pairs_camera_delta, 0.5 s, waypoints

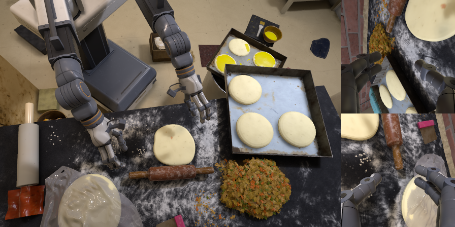R -159 136 655, 37 76 54, -3 59 -81, 55, tips 0 -37 146, 12 35 147, -12 36 147. L 98 5 707, 32 87 38, -41 -23 88, 55, tips 0 37 146, 12 -35 147, -12 -35 147. Camera 774, 9 -35 -93

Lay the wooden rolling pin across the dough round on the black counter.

R: position x=+29 y=+22 z=+23 rotation rx=-6.0 ry=-5.6 rz=-6.4 grip=+1 thumb thumb_x=+0 thumb_y=+0 thumb_z=+0 index index_x=+0 index_y=+0 index_z=+0 middle middle_x=+0 middle_y=+0 middle_z=+0 | L: position x=-25 y=+45 z=+12 rotation rx=-3.4 ry=+8.4 rz=+2.3 grip=+1 thumb thumb_x=+0 thumb_y=+0 thumb_z=+0 index index_x=+0 index_y=+0 index_z=+0 middle middle_x=+0 middle_y=+0 middle_z=+0
